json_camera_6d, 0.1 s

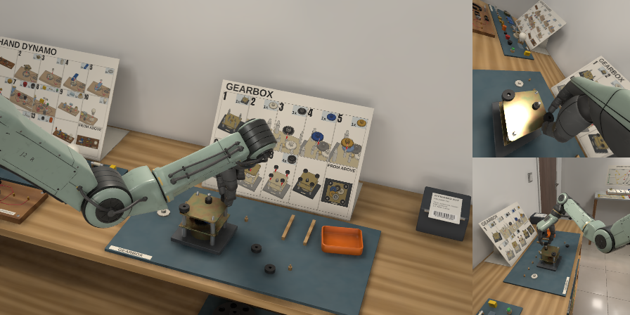R -25 91 1670, -5 84 54, -31 -53 79, 12, tips 20 35 148, 21 79 150, 8 54 76, -13 51 67. Camera 1944, 4 -85 -53
{"arm": {"position": [-0.025, 0.091, 1.670], "rotation": [-0.948, 0.132, -0.289, -0.314, -0.526, 0.790], "gripper": 0.012, "thumb": [0.020, 0.035, 0.148], "index": [0.021, 0.079, 0.150], "middle": [0.008, 0.054, 0.076], "ring": [-0.013, 0.051, 0.067]}}

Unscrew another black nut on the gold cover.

{"arm": {"position": [-0.024, 0.091, 1.671], "rotation": [-0.950, 0.128, -0.286, -0.310, -0.526, 0.792], "gripper": 0.015, "thumb": [0.020, 0.034, 0.148], "index": [0.020, 0.080, 0.150], "middle": [0.008, 0.054, 0.076], "ring": [-0.013, 0.050, 0.068]}}
